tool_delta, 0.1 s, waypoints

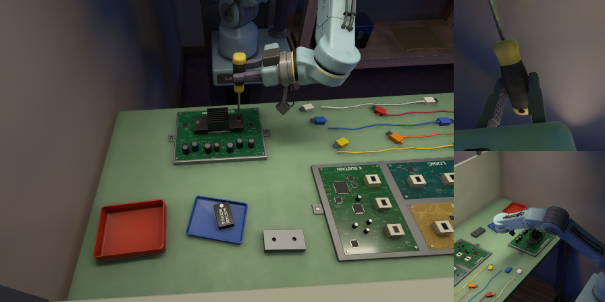R 18 375 497, -95 27 14, -15 -2 -99, 31. Camera 570, -2 79 61, 100 3 0

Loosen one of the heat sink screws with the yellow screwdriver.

R507501502497500499469
